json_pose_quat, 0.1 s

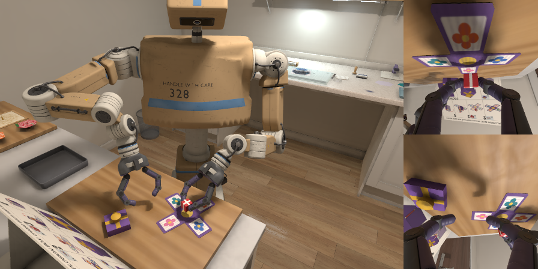R 383 -167 949, 39 27 -88, -58 82 0, 54, tips 0 -35 134, 0 35 135. L 391 -32 940, 47 -63 -61, 80 60 0, 21, tips 0 20 145, 0 -18 146. Base. Camera 969 -17 1530, -86 4 -51, 3 100 1
{"right": {"position": [0.383, -0.167, 0.949], "rotation": [0.231, -0.295, 0.924, 0.071], "gripper": 0.054, "thumb": [0.000, -0.035, 0.134], "index": [0.000, 0.035, 0.135]}, "left": {"position": [0.391, -0.032, 0.940], "rotation": [0.394, 0.404, 0.802, -0.195], "gripper": 0.021, "thumb": [0.000, 0.020, 0.145], "index": [0.000, -0.018, 0.146]}, "base": [0.000, 0.000, 0.000]}

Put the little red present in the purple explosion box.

{"right": {"position": [0.383, -0.167, 0.948], "index": [0.000, 0.036, 0.134]}, "left": {"position": [0.383, -0.030, 0.934], "rotation": [0.386, 0.417, 0.797, -0.204], "gripper": 0.006, "thumb": [0.000, 0.012, 0.143], "index": [0.000, -0.007, 0.142]}}
